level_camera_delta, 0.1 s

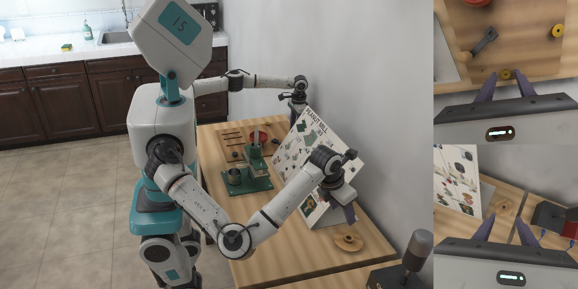R 354 744 725, 38 91 18, 42 0 -91, 60. L 357 887 1415, 0 100 0, -21 0 98, 52. Base. Camera 924, -2 56 83, 100 3 0

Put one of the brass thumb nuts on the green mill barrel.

R500500500 L499505500500500500460
